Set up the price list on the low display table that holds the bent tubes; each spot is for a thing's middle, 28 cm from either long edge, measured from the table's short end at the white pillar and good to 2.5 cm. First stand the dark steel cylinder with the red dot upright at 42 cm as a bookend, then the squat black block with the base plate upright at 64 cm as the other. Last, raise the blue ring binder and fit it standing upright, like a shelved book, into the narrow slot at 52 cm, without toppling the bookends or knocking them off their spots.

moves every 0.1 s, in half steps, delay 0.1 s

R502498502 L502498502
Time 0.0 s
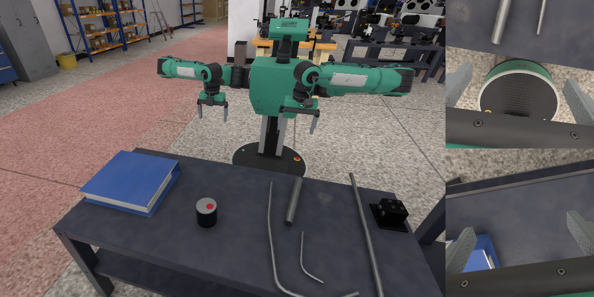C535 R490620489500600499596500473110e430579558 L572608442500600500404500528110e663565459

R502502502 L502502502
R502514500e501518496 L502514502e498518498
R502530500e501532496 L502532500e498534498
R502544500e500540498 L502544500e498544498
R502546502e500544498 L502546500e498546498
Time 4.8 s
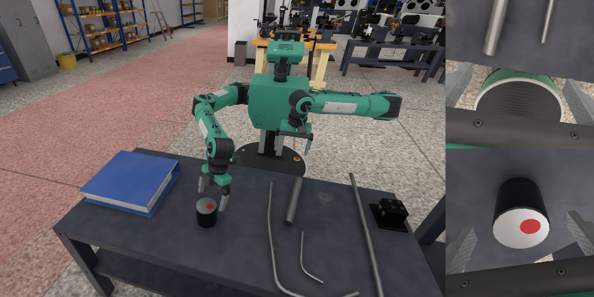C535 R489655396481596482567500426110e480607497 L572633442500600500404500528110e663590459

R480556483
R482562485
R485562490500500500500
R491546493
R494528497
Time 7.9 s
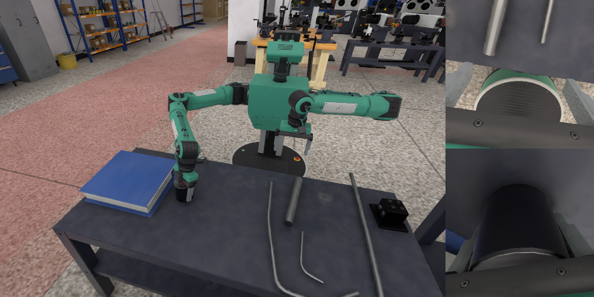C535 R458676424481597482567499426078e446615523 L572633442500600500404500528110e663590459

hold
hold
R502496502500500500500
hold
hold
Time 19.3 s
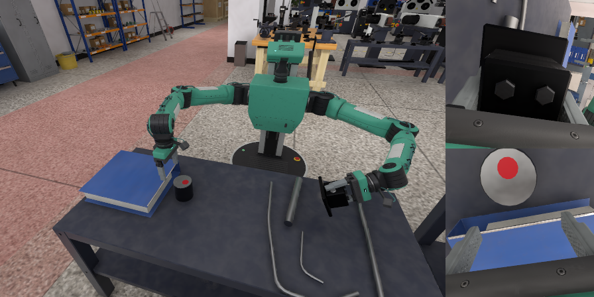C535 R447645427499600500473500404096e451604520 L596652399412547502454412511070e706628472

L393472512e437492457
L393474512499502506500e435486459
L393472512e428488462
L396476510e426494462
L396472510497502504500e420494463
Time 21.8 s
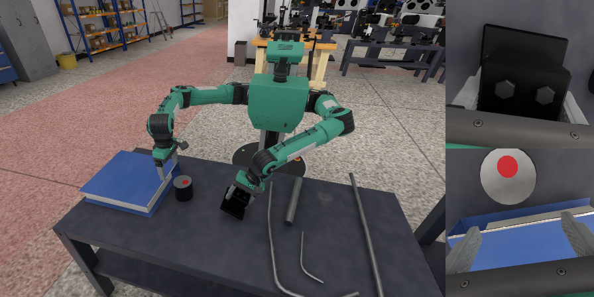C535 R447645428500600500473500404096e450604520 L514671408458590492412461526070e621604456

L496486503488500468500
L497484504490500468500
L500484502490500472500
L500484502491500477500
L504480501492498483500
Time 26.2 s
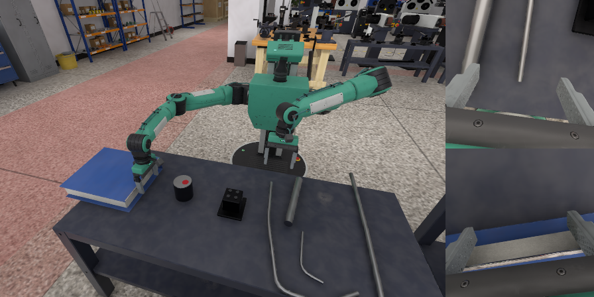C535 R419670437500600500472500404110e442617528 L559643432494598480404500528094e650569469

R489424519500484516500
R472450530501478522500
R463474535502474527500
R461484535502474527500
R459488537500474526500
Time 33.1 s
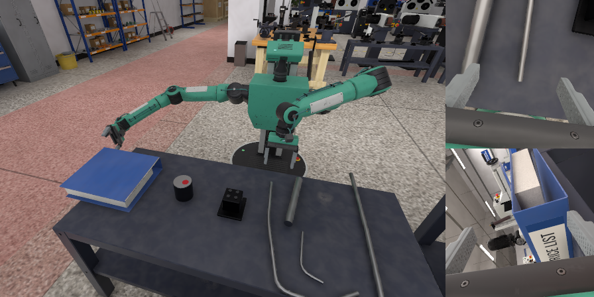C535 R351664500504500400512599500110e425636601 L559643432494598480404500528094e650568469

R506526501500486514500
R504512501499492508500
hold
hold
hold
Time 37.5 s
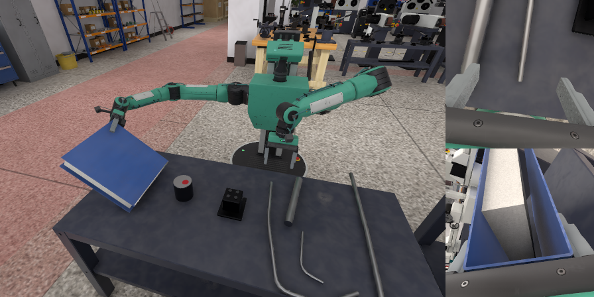C535 R375630469504528404441578521078e424627599 L559643432494598480404500528094e650568469

R575436482508496533500
R581442481508496533500
R586450479508496533500
R588456478508494533500
R590462476508494533500e499490476
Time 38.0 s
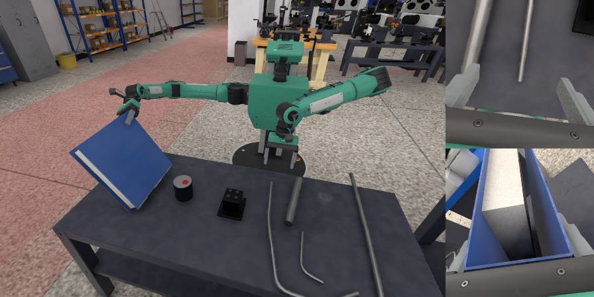C535 R395615464492538408419551528078e424625599 L559643432494598480404500528094e650568469

R592470476508494533500e500490474
R592476476508494533500e498492469
R592484476506496531500
R590492478506496529500
R577498480505494525500
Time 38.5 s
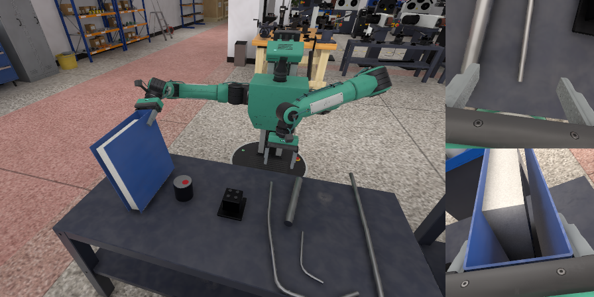C535 R418610457477543412407516532078e424622591 L559643432494598480404500528094e650568469

R556498485504494517500
R535498493501496506500
R518496498498496500500
hold
hold
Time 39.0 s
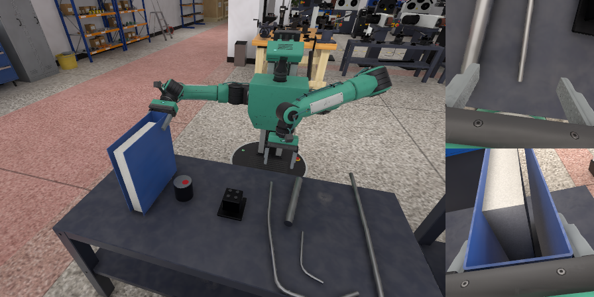C535 R431610454472542414405500531078e424622584 L559643432494598480404500528094e649568469

hold
R504494501
R504496501500498498532
hold
hold
hold
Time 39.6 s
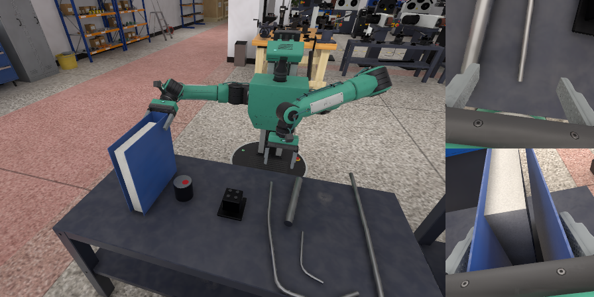C535 R431610453473542414405500530103e424622584 L559643432494598480404500528094e650568469

R500498500
R499486494506500499500
R498472486512500498500
R495462477523500493500
R492460471530500490500
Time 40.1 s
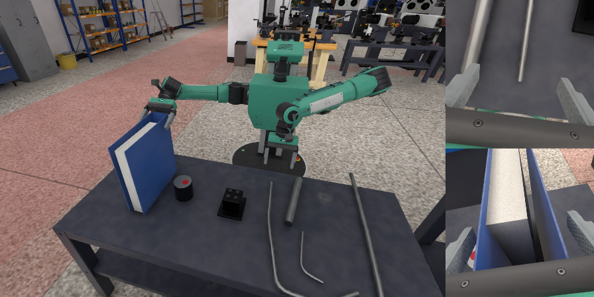C535 R430607452474546415405500530110e424621580 L559643432494598480404500528094e649568469

R493478465534500490500e517458416
R493504465536500491500e521462420
R490518466536500491500
R490524468536500489500
R490526466536502489500
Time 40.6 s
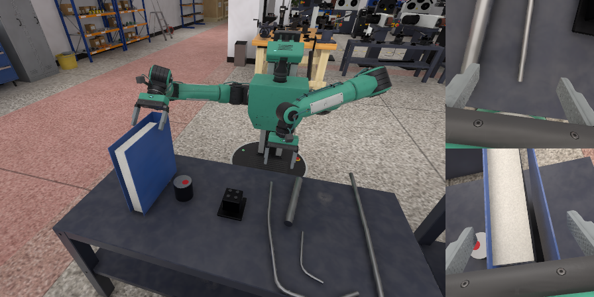C535 R427605443480573434404500529110e428611558 L559643432494598480404500528094e649569469

R493526465536502491500
R491524460533500492500
R488520458529500492500
R489516460519500494500
R492510467
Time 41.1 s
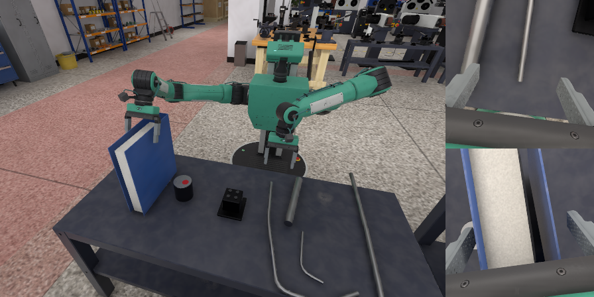C535 R424612432489592462404500529110e440604535 L559643432494598480404500528094e650569469

R494504481
hold
hold
hold
R502498502500500500460
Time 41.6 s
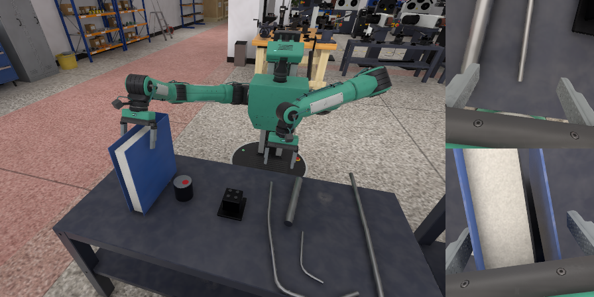C535 R423613427489593464404500529110e444603529 L559643432494598480404500528094e649569469

R502498502500500500460
R502496500500500502460
R502496500500502502460
R502496502500502500490
R502496502500500500490
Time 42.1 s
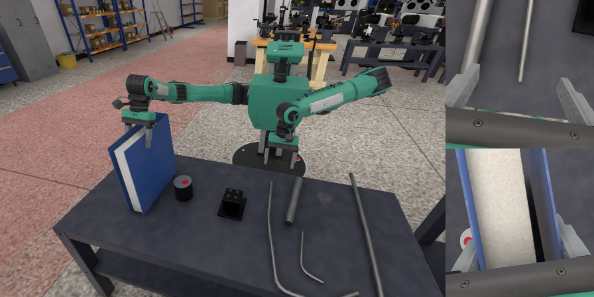C535 R423614427489593464405500530071e444603529 L559643432494598480404500528094e650569469

R502488502500500500490
R502472502
R502444502
R506414503
R514390504
R518384500
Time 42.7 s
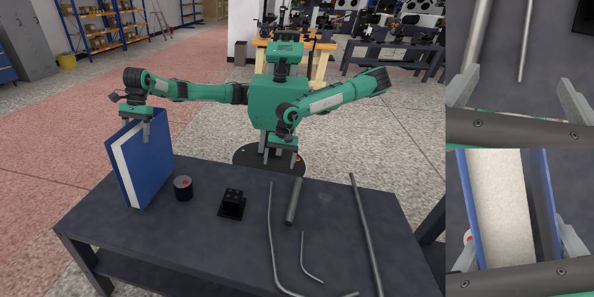C535 R422605427489593464404500530071e448597527 L559643432494598480404500528094e650569469

R539404493
R573438484
R596466477
R606482474500498500500
R608490474
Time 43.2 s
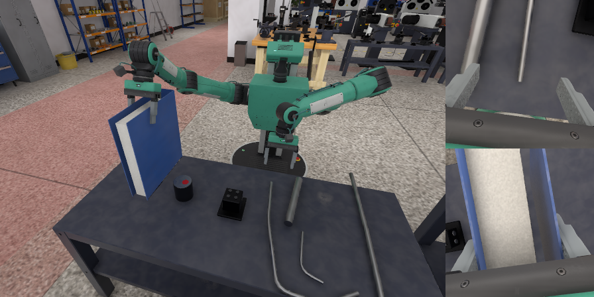C535 R436586423489592463405500530071e461585519 L559643432494598480404500528094e650569469

R606490476502496500500
R606490476
R606492476
R600492477
R591492480502498500500
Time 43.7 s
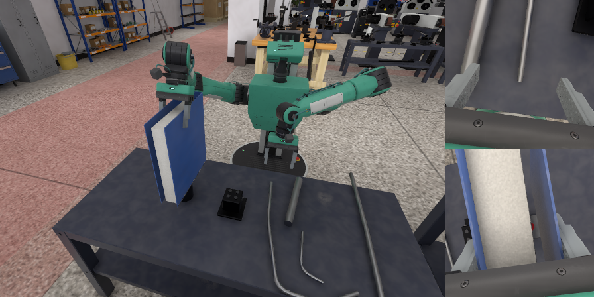C535 R464585414489592463404500529071e468585513 L559643432494598480404500528094e650569469

R575490484
R552490491
R529490498
R512492504
hold
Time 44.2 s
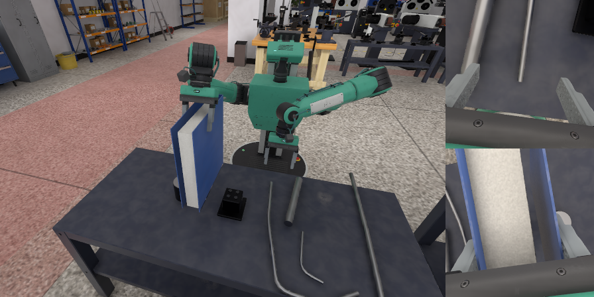C535 R481585409489592463404500528071e476584508 L559643431494598480404500528094e650569469

hold
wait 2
R503492506502500498500
hold
hold
R501490506502500500500
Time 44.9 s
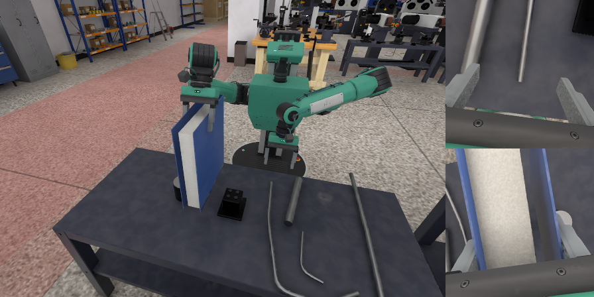C535 R481586409490593464404501528071e476584508 L559643431494598480404500528094e650569469

hold
R503494506
R503510506
R503528506
R501554506
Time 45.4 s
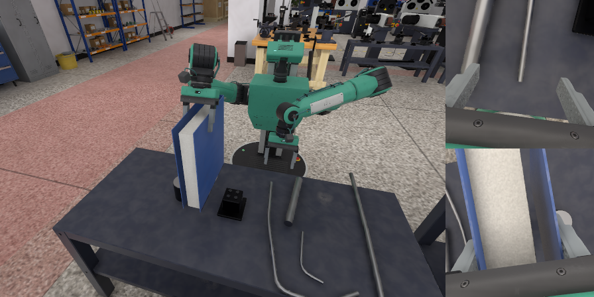C535 R481587410490592463404500528071e475585508 L559643432494598480404500528094e650569469

R503572506
R501576506
R503566506
R503546506
R503530506
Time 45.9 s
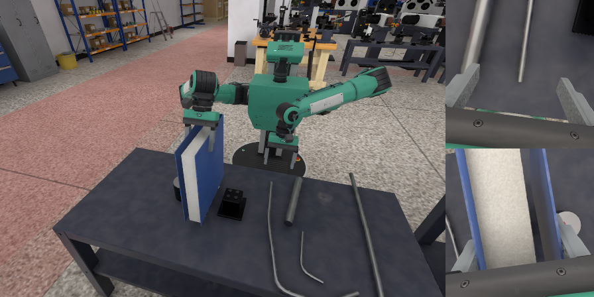C535 R481607409489592463404500528071e464597511 L559643431494598480404500528094e650569469

R501518504
R503516504
R501506504
R501502504
hold
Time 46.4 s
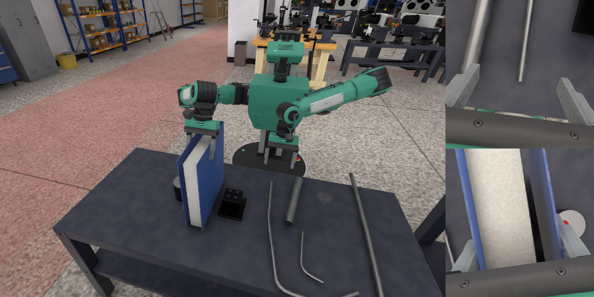C535 R481614410489593464404500528071e462600511 L559643432494598480404500528094e650569469

hold
R502492502502500500500
hold
hold
hold
R501492504
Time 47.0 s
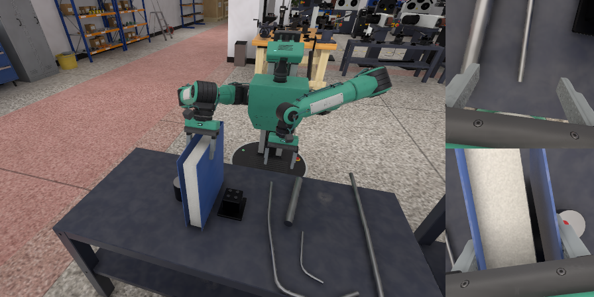C535 R481614410489593464404500528071e462600511 L559643432494598480404500528094e649569469

R501490504
hold
hold
hold
R504496503500500500539
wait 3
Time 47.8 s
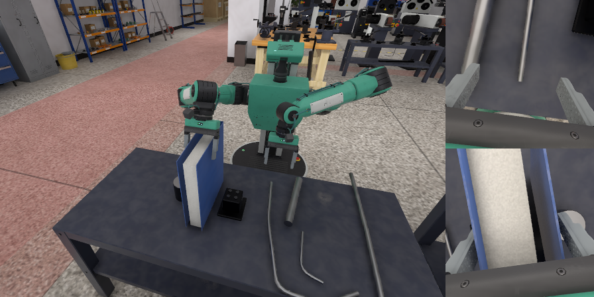C535 R482613410489593464404500528099e462600511 L559643432494598480404500528094e650569469

R500502502
R501490508498500500500
R504474515
R505446523
R508424529
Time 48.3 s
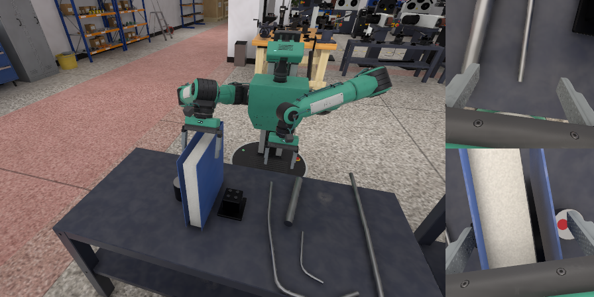C535 R482611411489593464404500528110e461599512 L559643432494598480404500528094e650569469

R513412540
R516414549
R518422561
R520434573e485462534
R522444576e481450550
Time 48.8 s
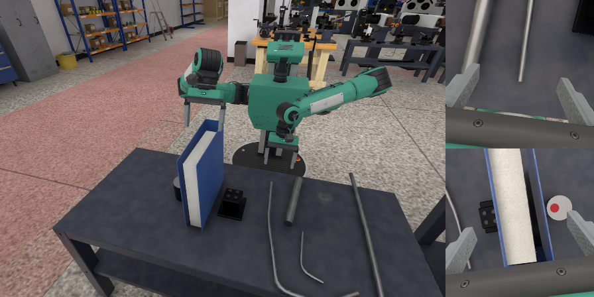C535 R485590423490592463404500528110e462589516 L559643432494598480404500528094e650569469

R523452572e485442554
R519464557e490452547
R511476538e497474526
R506488517
hold
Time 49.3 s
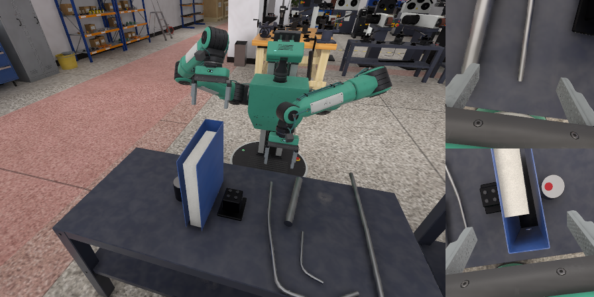C535 R490579439489592463404500528110e458577529 L559643432494598480404500528094e650569469

hold
hold
hold
R500498500
hold
hold
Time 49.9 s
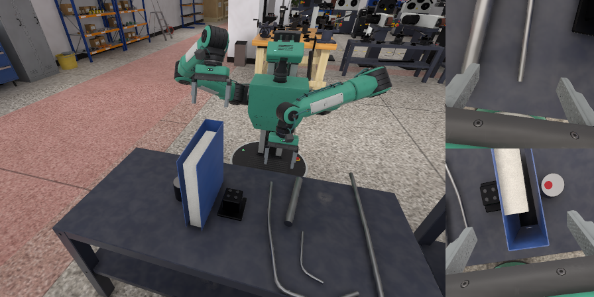C535 R490579440490593464404500528110e458577529 L559643432494598480404500528094e649569469

hold
hold
hold
hold
hold
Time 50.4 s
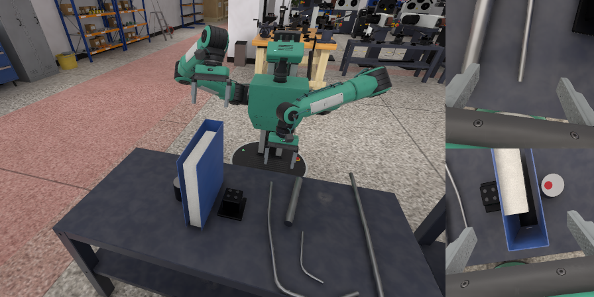C535 R490579439490593464404500528110e458577529 L559643432494598480404500528094e650569469

hold
hold
hold
hold
hold
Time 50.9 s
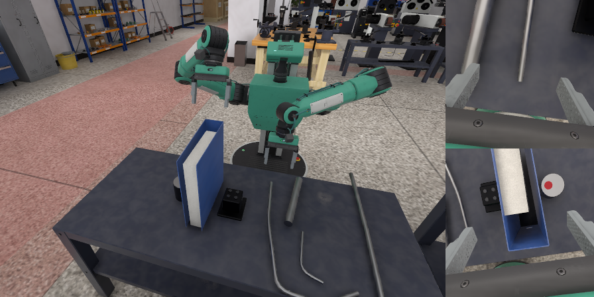C535 R490579439490593464404500528110e458577529 L559643432494598480404500528094e650569469

done
